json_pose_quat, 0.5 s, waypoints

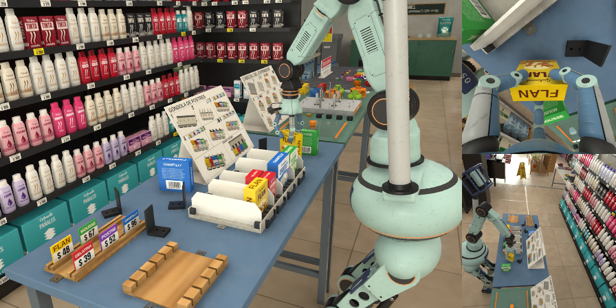R 345 -77 110, 1 -1 -100, 56 -83 1, 44, tips 0 -28 146, 25 13 145, -28 16 147. Base. Camera -217 1225 565, 50 -79 -35, -85 -53 -3
{"arm": {"position": [0.345, -0.077, 0.110], "rotation": [0.003, 0.956, 0.294, 0.002], "gripper": 0.044, "thumb": [0.000, -0.028, 0.146], "index": [0.025, 0.013, 0.145], "middle": [-0.028, 0.016, 0.147]}, "base": [0.000, 0.000, 0.000]}

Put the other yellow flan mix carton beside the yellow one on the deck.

{"arm": {"position": [0.341, -0.019, 0.218], "rotation": [-0.003, 0.906, 0.423, -0.014], "gripper": 0.028, "thumb": [0.000, -0.024, 0.144], "index": [0.019, 0.014, 0.144], "middle": [-0.018, 0.009, 0.143]}}
